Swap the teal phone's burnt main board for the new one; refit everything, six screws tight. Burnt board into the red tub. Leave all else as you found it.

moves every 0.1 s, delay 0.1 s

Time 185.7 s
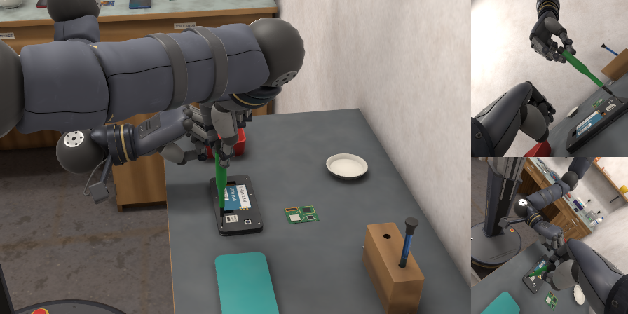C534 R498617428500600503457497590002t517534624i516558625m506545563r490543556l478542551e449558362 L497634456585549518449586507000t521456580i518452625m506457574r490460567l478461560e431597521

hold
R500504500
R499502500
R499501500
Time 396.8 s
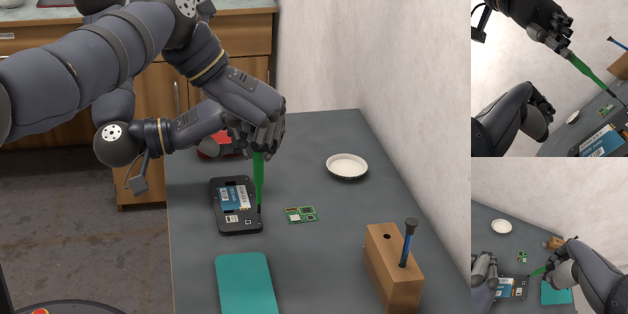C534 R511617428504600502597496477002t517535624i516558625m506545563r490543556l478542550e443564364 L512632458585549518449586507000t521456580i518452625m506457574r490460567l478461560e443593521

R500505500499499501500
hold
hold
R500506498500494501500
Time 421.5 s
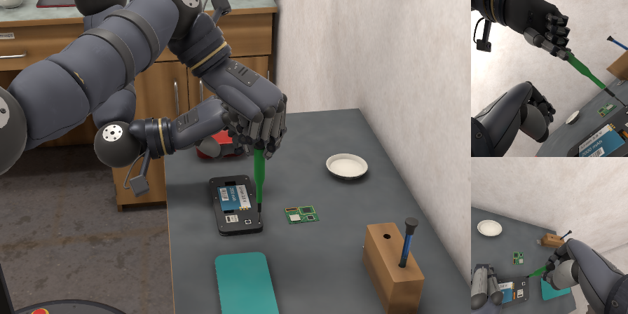C534 R511617429504600497591495459002t516535624i516559625m506545563r490543556l478542550e442574372 L512632458585549518449586507000t521456580i518452625m506457574r490460567l478461560e443593521

hold
hold
hold
R500499500
R500498500
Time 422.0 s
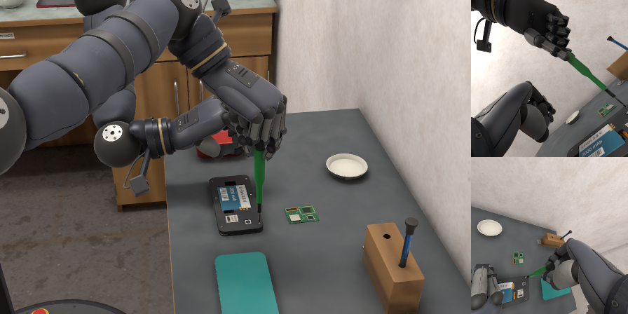C534 R511617429504600497591495459002t516535624i516559625m506545563r490543556l478542550e442574372 L512632458585549518449586507000t521456580i518452625m506457574r490460567l478461560e443593521

hold
R500500500
hold
R499502500
hold
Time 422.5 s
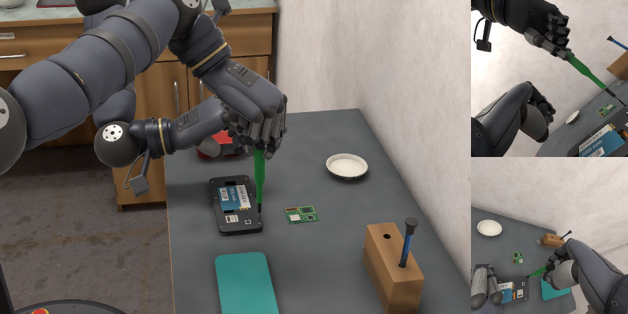C534 R511617429504600497591495459002t516535624i516559625m506545563r490543556l478542550e442574372 L512632458585549518449586507000t521456580i518452625m506457574r490460567l478461560e443593521

hold
hold
R500501501
R500502501
R500503500
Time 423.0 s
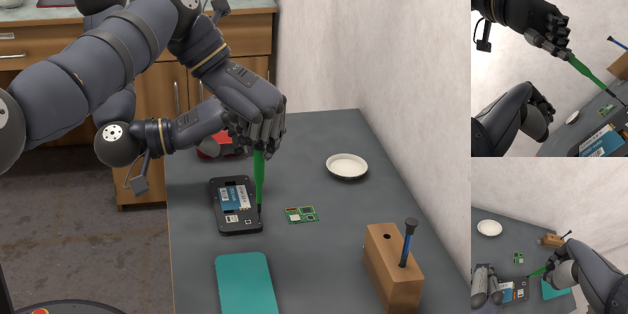C534 R511617429504600497591495459002t516535624i516559625m506545563r490543556l478542550e442574372 L512632458585549518449586507000t521456580i518452625m506457574r490460567l478461560e443593521

R499503500500499501500t502526489
R499503499500493501500
R500503499500485500500
R501503499500475500500e494482476
R500503499500467501500
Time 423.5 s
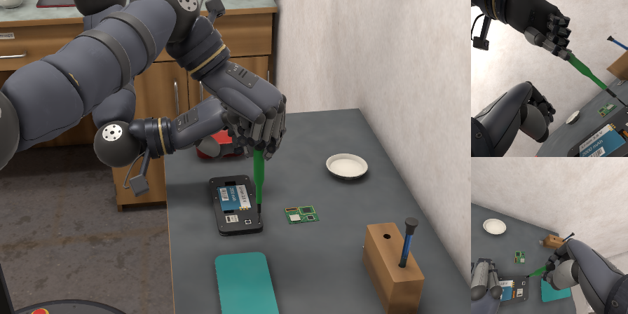C534 R511617429505600498596495474002t516535624i516559625m506545563r490543556l478542550e440570367 L512632458585549518449586507000t521456580i518452625m506457574r490460567l478461560e443593521

R500503498500464501500
R500503498501464500500
R501504499501463500500
R501504499500463501500
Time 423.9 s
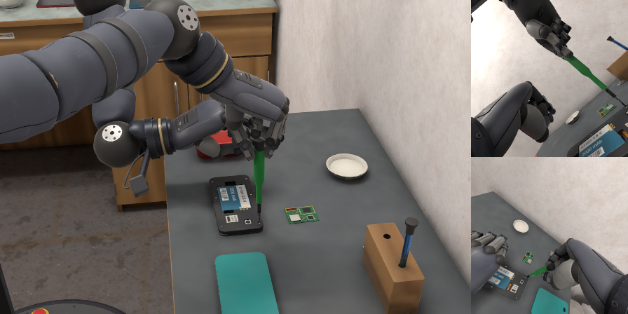C534 R511617429505600500597495525002t516535624i516559625m506545563r490543556l478542550e438559357 L512632458585549518449586507000t521456580i518452625m506457574r490460567l478461560e443593521

R501504499500463501500
R501504499501464501500e515470491
R501504499501466500500e519469495
R501504498500468500500e518479501
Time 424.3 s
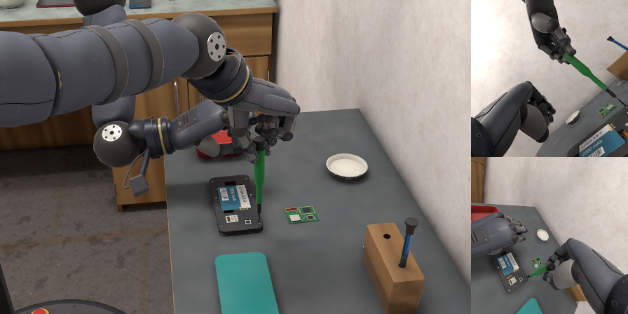C534 R511617429504600502575496566002t515535624i516559625m506545563r490543556l478542550e442550353 L512632458585549518449586507000t521456580i518452625m506457574r490460567l478461560e443593521

R502504498500468500500
R501504499500467501500
R501503500500466501500
R500503501500464500500
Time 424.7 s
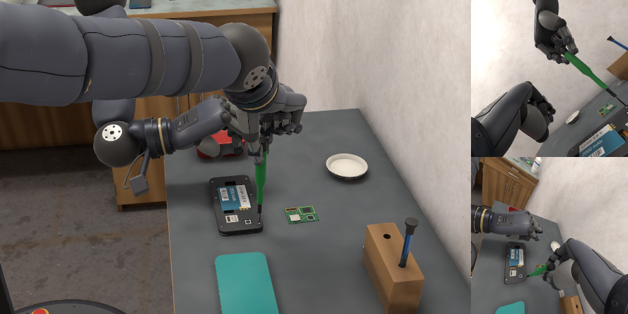C534 R512617429503600503536496593002t515535624i516559625m506545563r490543556l478542550e448545354 L512632458585549518449586507000t521456580i518452625m506457574r490460567l478461560e443593521

R500503501501463500500
R501503501500463501500
R501503502500463501500
R500503502500463500500e527500529
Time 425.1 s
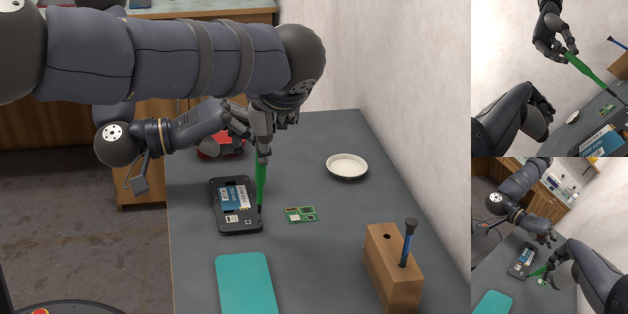C534 R512617429500600505478495597002t515535624i516559625m506545563r490543556l478542550e459548365 L512632458585549518449586507000t521456580i518452625m506457574r490460567l478461560e443593522

R500503501500463500500
R501503501499463500500
R500503501499463501500
R500503501499463501500e522495534
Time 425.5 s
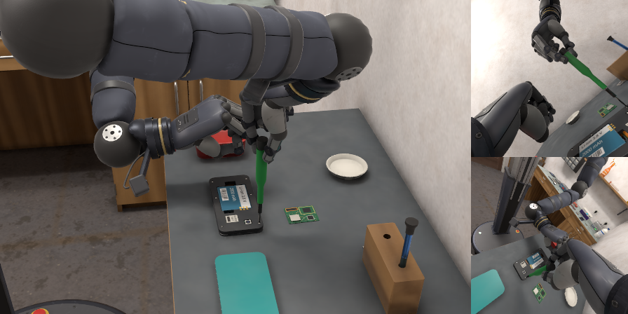C534 R512617430498600505436495577002t515535624i516559625m506545563r490543556l478542550e467548375 L512632458585549518449586507000t521456580i518452625m506457574r490460567l478461560e443593521

R500503501500464500500
R500503501500464500500e517493530
R499503501499463500500
R499503501499463500500
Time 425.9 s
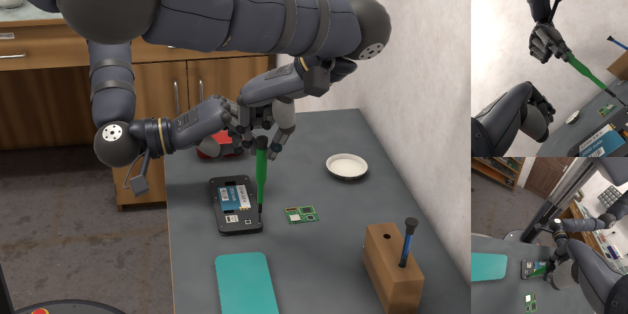C534 R512617430496600503406495534002t515535624i516559625m506545563r490543556l478542550e476545387 L512632458585549518449586507000t521456580i518452625m506457574r490460567l478461560e443593521

R500503501499467500500
R500503500500474500500
R499503500500483500500
Rt504526489
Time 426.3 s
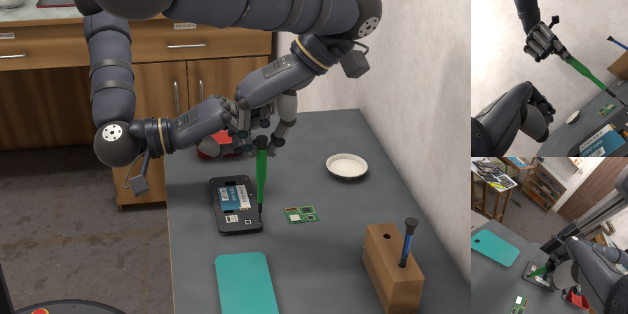C534 R512617430496600500401496488002t515535624i516559625m506545563r490543556l478542550e479544395 L512632458585549518449586507000t521456580i518452625m506457574r490460567l478461560e443593521

hold
hold
hold
R501502500
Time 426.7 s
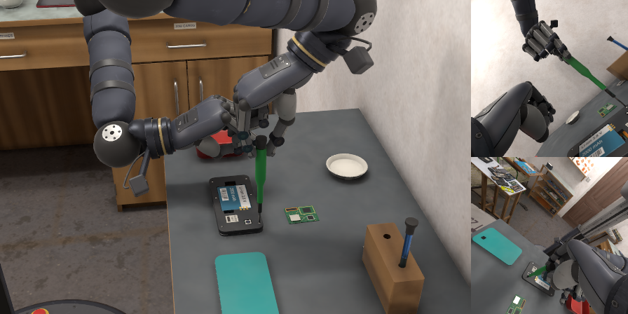C534 R512617430496600500402496482002t516535624i516559625m506545563r490543556l478542550e480543396 L512632458585549518449586507000t521456580i518452625m506457574r490460567l478461560e443593521

R501501500
R500499500
R500497500500502500500
R499497499500511500500e498497492
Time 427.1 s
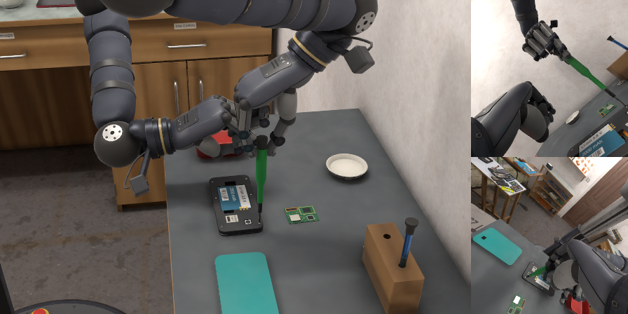C534 R512617430496600500402496482002t516535624i516559625m506545563r490543556l478542550e480543396 L512632458585549518449586507000t521456580i518452625m506457574r490460567l478461560e443593521

R499497499501523499500
R499499499501539499500
R500500498500550500500e483506466
R500500498500555500500
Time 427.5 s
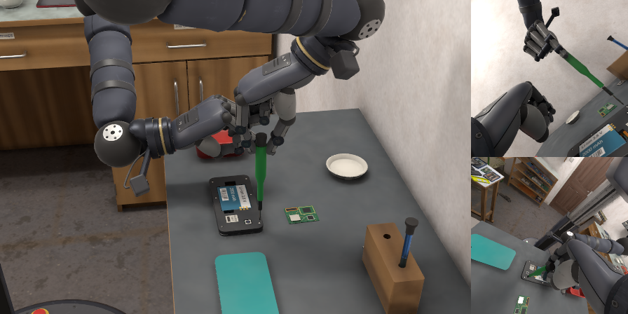C534 R512616430497600502401497515002t516535624i516559625m506545563r490543556l478542550e477544390 L512632458585549518449586507000t521456580i518452625m506457574r490460567l478461560e443593522

R500499499501556500500e473504454
R500500499501557500500
R500500500500557499500
R499500500500557499500e463497457
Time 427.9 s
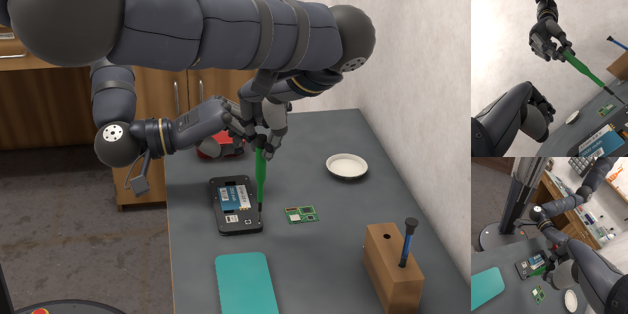C534 R512616430499600503444497583002t516535624i516559625m506545563r490543556l478542550e466546372 L512632458585549518449586507000t521456580i518452625m506457574r490460567l478461560e443593522

R499499499501555499500
R499499499501546499500
R499500501501537499500
R499500501500533500500
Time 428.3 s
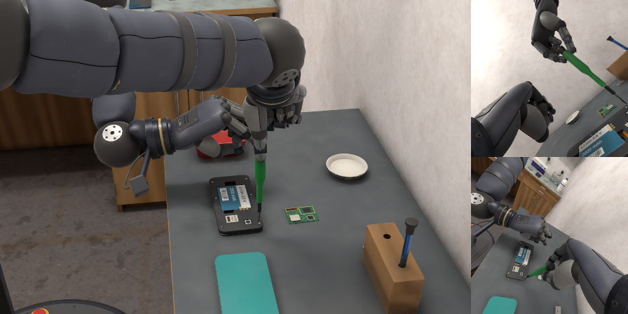C534 R512616429502600502518497598002t516535624i516559625m506545563r490543556l478542550e452544357 L512632458585549518449586507000t521456580i518452625m506457574r490460567l478461560e443593522

R499500501500532500500e487500491
R499500501501532500500e483514495
R499500501501532500500e479527499
R499499500500534500500e478536505
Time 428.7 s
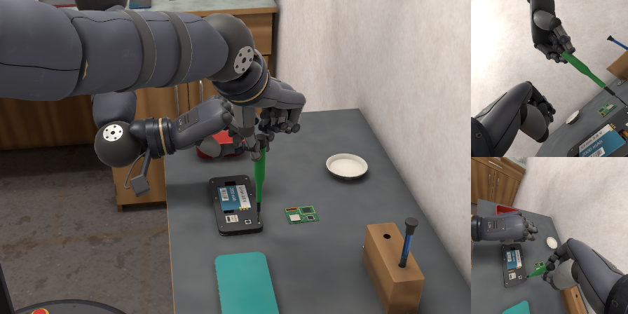C534 R512616429503600502561497579002t516535624i516559625m506545563r490543556l478542550e446544353 L512632458585549518449586507000t521456580i518452625m506457574r490460567l478461560e443593522

R500500500499541500500e476549515
R501500500499550499500
R500500500499555499500
R500499500499556499500
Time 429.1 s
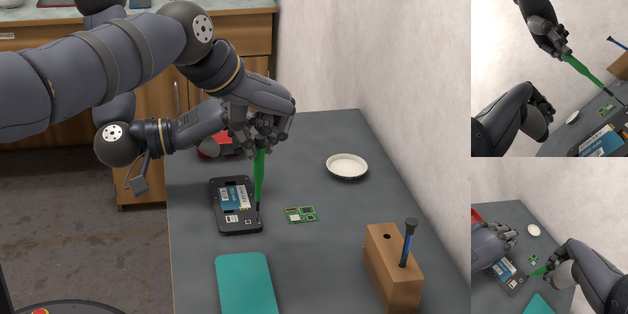C534 R511616429503600500598497521002t516535624i516559625m506545563r490543556l478542550e436567362 L512632458585549518449586507000t521456580i518452625m506457574r490460567l478461560e443593521

R500500500500547500500
R500501501499534500500
R500501501499519500500
R499501501499507500500
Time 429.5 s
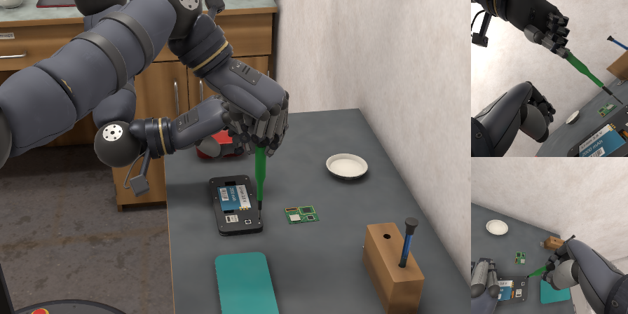C534 R511616429503600498592496462002t516535624i516559625m506545563r490543556l478542550e439577375 L512632458585549518449586507000t521456580i518452625m506457574r490460567l478461560e443593521

hold
R500502500
R500501500
hold
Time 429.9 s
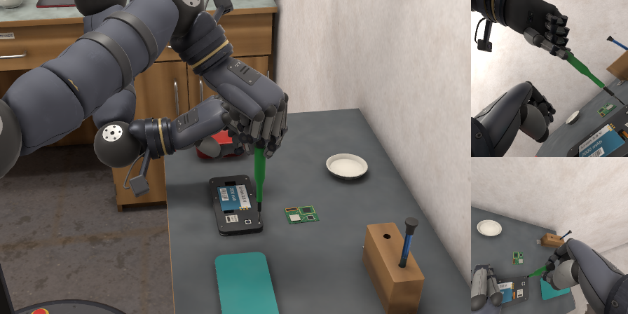C534 R511616429503600497591496459002t516535624i516559625m506545563r490543556l478542550e439578375 L512632458585549518449586507000t521456580i518452625m506457574r490460567l478461560e443593521

hold
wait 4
R500500501
hold
hold
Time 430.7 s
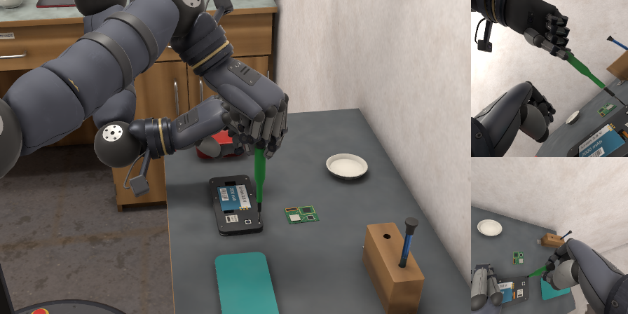C534 R511616429503600497591496459002t516535624i516559625m506545563r490543556l478542550e439578375 L512632458585549518449586507000t521456580i518452625m506457574r490460567l478461560e443593521

hold
L500501500
R500501500 L500502500
R500502500e502502499 L500502500e500504501
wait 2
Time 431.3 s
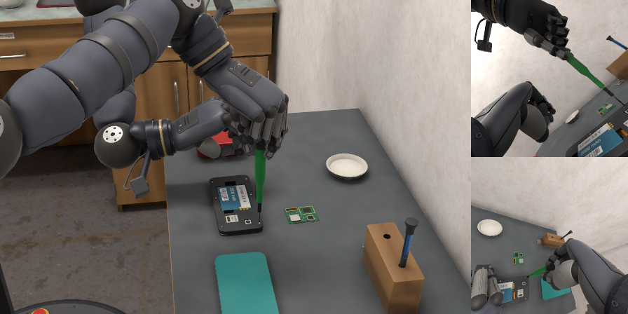C534 R511617429503600497591496459002t516535624i516559625m506545563r490543556l478542550e440578375 L512633458585549518449586507000t521456580i518452625m506457574r490460567l478461560e443594522

hold
hold
R500499500
R500498500
hold
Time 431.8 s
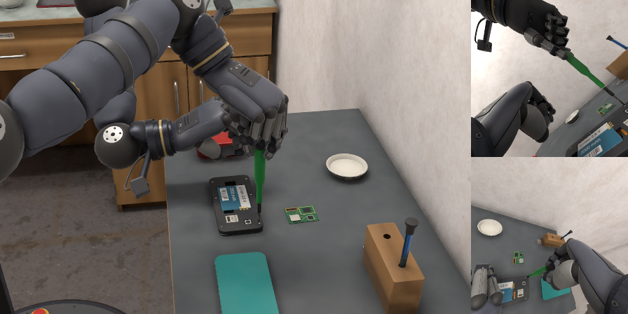C534 R511617429503600497591496459002t516535624i516559625m506545563r490543556l478542550e440578375 L512633458585549518449586507000t521456580i518452625m506457574r490460567l478461560e443594522

hold
hold
R500501500
hold
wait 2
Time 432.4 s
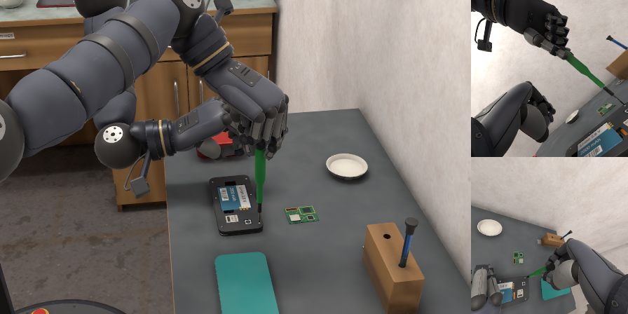C534 R511617429503600497591496459002t516535624i516559625m506545563r490543556l478542550e440578375 L512633458585549518449586507000t521456580i518452625m506457574r490460567l478461560e443594522

hold
R499499500
hold
R500500500
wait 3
R500499500
R500497500
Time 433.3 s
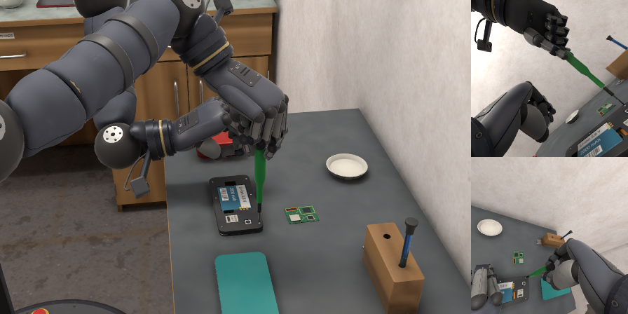C534 R511617429503600497591496459002t516535624i516559625m506545563r490543556l478542550e440578375 L512633458585549518449586507000t521456580i518452625m506457574r490460567l478461560e443594522

R500498500
R500500500
R500502500
R500502501
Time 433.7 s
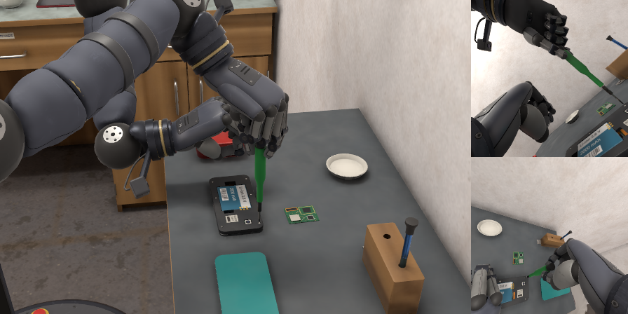C534 R511616429503600497591496459002t516535624i516559625m506545563r490543556l478542550e440578375 L512633458585549518449586507000t521456580i518452625m506457574r490460567l478461560e443594522

hold
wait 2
R499501500
R499502500
R499502500
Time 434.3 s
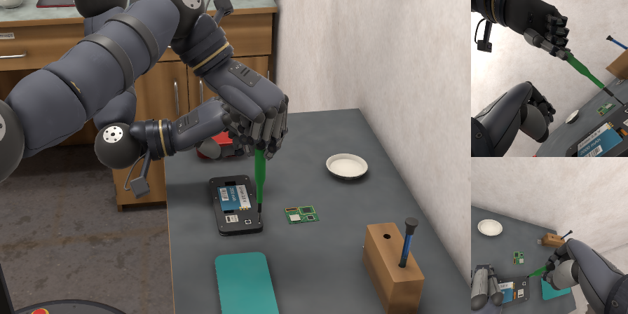C534 R511617429503600497591496459002t516535624i516559625m506545563r490543556l478542550e440578375 L512633458585549518449586507000t521456580i518452625m506457574r490460567l478461560e443594522

R500503500500499501500
R500503500500493501500
R500503499500485500500
R500503498500475500500
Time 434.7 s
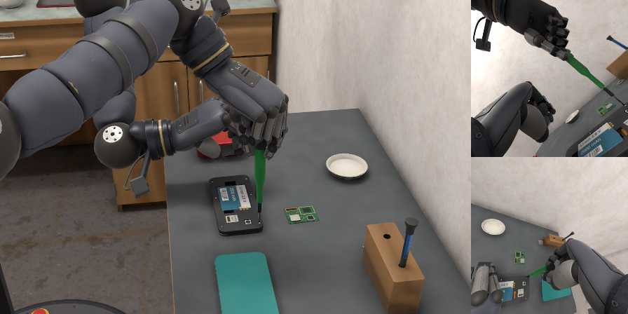C534 R511617430503600497594496466002t516535624i516559625m506545563r490543556l478542550e439578374 L512633458585549518449586507000t521456580i518452625m506457574r490460567l478461560e443594522

R499503499500467501500
R500503498500464501500e495473469
R500503498500464500500
R500503499500463500500
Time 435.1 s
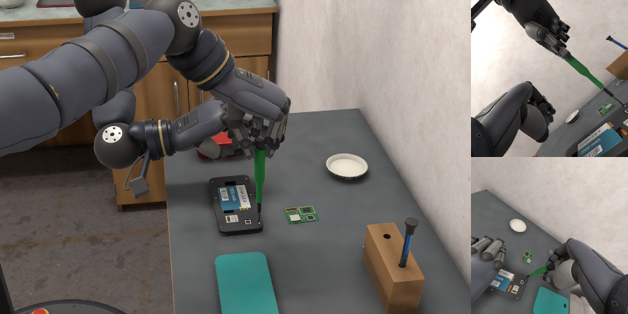C534 R511617429504600499599496512002t516535624i516559625m506545563r490543556l478542550e437570363 L512633458585549518449586507000t521456580i518452625m506457574r490460567l478461560e443594522

R500503500500463501500
R500503499501463501500
R501503498501463501500
R501503498500464500500
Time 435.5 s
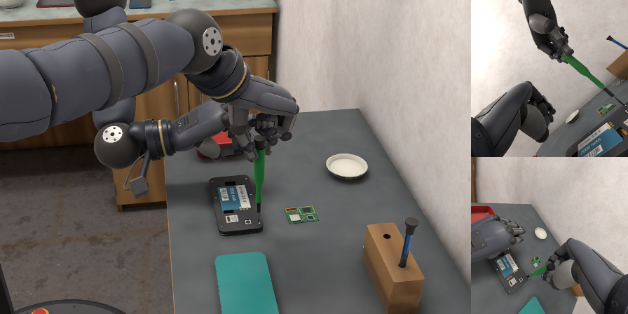C534 R511617429503600501579497561002t516535624i516559625m506545563r490543556l478542550e438558355 L512633458585549518449586507000t521456580i518452625m506457574r490460567l478461560e443594522

R501503498500464500500
R501503499500464501500
R501503500500463501500
R501502501501463500500
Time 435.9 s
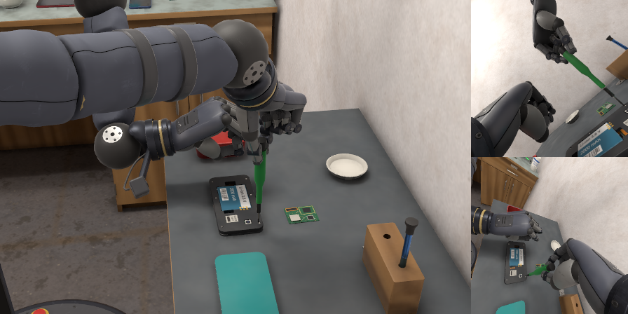C534 R512617429503600502537497593002t516535624i516558625m506545563r490543556l478542550e444551355 L512633458585549518449586507000t521456580i518452625m506457574r490460567l478461560e443594522

R500502501501463500500
R500502500500463501500
R501502500500463501500
R501502501500463500500
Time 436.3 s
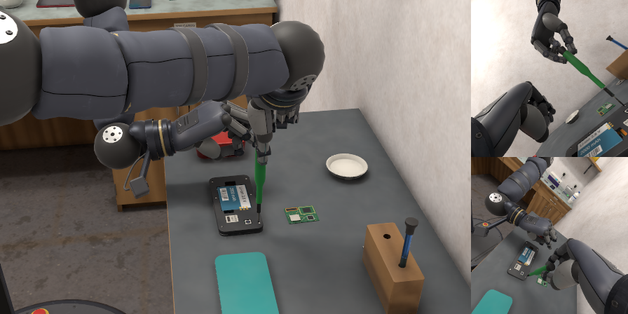C534 R512617429501600504485497599002t516535624i516558625m506545563r490543556l478542550e453553362 L512633458585549518449586507000t521456580i518452625m506457574r490460567l478461560e443594522

R500502501500463500500e527497528
R500502501500463500500t502526489
R500502501499463500500
R500502501499463500500
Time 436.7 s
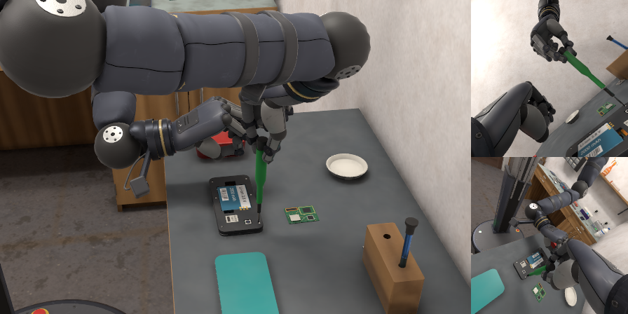C534 R512617430499600504436496577002t516535624i516558625m506545563r490543556l478542550e464552373 L512633458585549518449586507000t521456580i518452625m506457574r490460567l478461560e443594521

R500502500499463501500
R500502500499463501500
R500502501499464500500e517492527
R499502501500464500500
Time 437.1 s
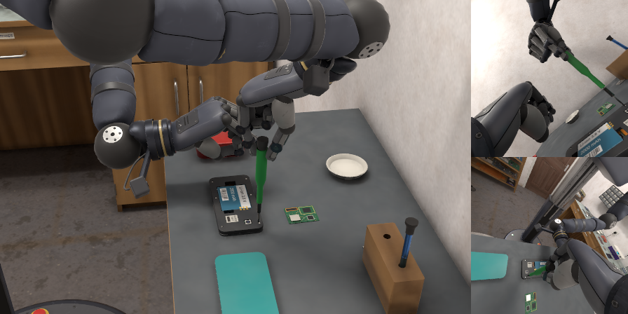C534 R512617430497600503406496533002t516535624i516558625m506545563r490543556l478542550e473551386 L512633458585549518449586507000t521456580i518452625m506457574r490460567l478461560e443594521

R499502500500464500500
R500502500500470500500
R500502500499479500500
R500502500499488500500
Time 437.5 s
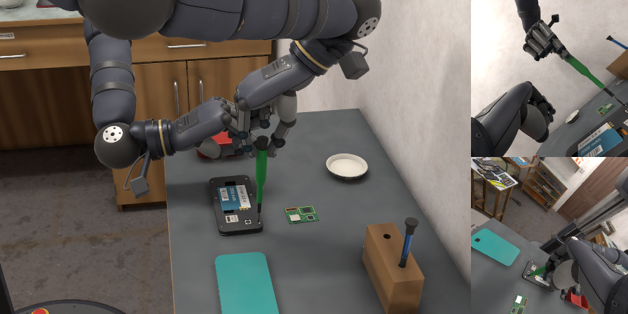C534 R512617430496600501401497485002t516535624i516558625m506545563r490543556l478542550e478548395 L512633458585549518449586507000t521456580i518452625m506457574r490460567l478461560e443594521

hold
hold
R500501500e502496500
R500500500e502494499
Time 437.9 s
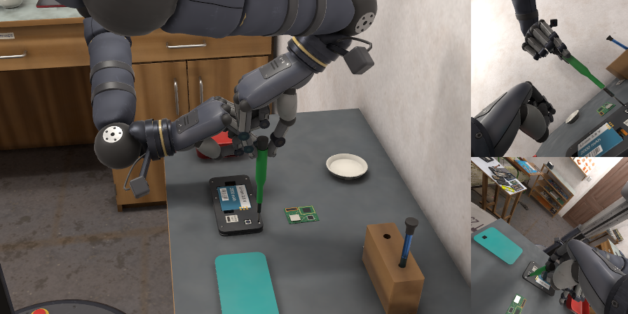C534 R512617430496600501402497481002t516535624i516558625m506545563r490543556l478542550e478548395 L512633458585549518449586507000t521456580i518452625m506457574r490460567l478461560e443594521

R500498500e502493499
R500496500500502500500e501494498
R499496500500512500500e499497493
R498497499500524500500
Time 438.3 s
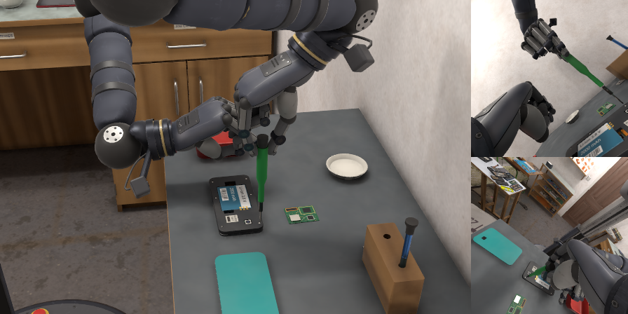C534 R512616430496600500401497484002t516535624i516559625m506545563r490543556l478542550e479545395 L512633458585549518449586507000t521456580i518452625m506457574r490460567l478461560e443594521

R499498498500538499500
R500500499501550499500
R500500499501555500500
R500500499501556500500
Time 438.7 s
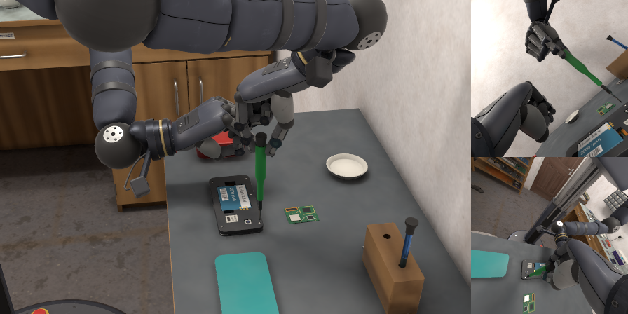C534 R512616430498600502410497544002t516535624i516559625m506545563r490543556l478542550e474547385 L512633458585549518449586507000t521456580i518452625m506457574r490460567l478461560e443594522

R500500499500557500500
R500499499500557500500e463502455
R500499499501556499500
R499500500501555499500
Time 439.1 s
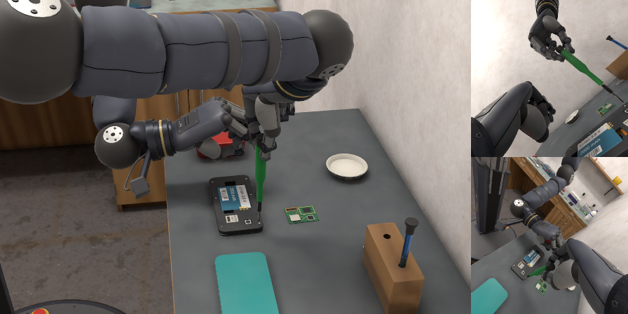C534 R512616429500600502472498596002t516535624i516559625m506545563r490543556l478542550e460551367 L512633458585549518449586507000t521456580i518452625m506457574r490460567l478461560e443594522

R499500500500549499500
R499499500500542499500e479491480
R499500501501538500500e482497486
R499500502501537500500e479512493
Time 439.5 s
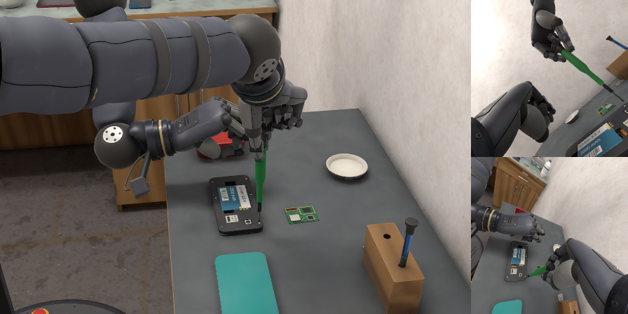C534 R512616429502600501540498592002t516535624i516558625m506545563r490543556l478542550e447548355 L512633458585549518449586507000t521456580i518452625m506457574r490460567l478461560e443594522

R498500502500537500500e476527500
R499500501500538499500e475538508
R500500500500544499500e475548519
R500500499500551500500
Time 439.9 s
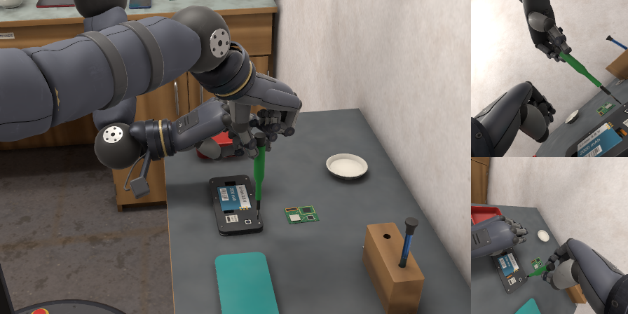C534 R511616429503600501582497557002t516535624i516558625m506545563r490543556l478542550e438558355 L512633458585549518449586507000t521456580i518452625m506457574r490460567l478461560e443594521

R500500499499556500500
R501500500499556500500
R500500501499547500500
R499500501499535500500
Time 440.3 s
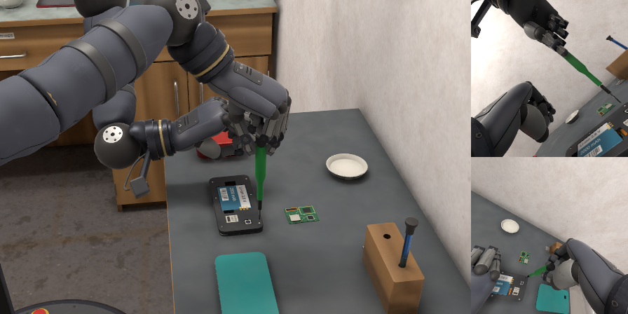C534 R512615429503600499598497482002t516535624i516559625m506545563r490543556l478542550e434576369 L512633458585549518449586507000t521456580i518452625m506457574r490460567l478461560e443594521

R499501500499519500500
R499502500499507501500
hold
R500501500
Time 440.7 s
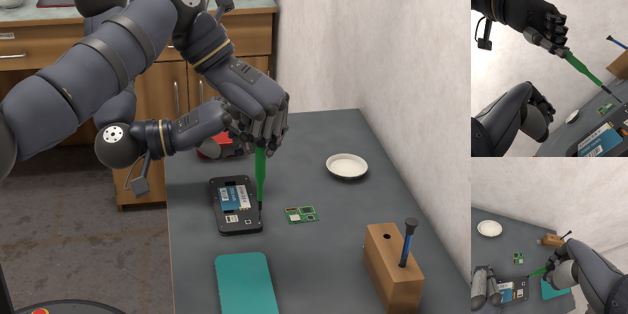C534 R511616429503600498591497459002t516535624i516559625m506545563r490543556l478542550e436583379 L512633458585549518449586507000t521456580i518452625m506457574r490460567l478461560e443594521

hold
hold
hold
hold
hold
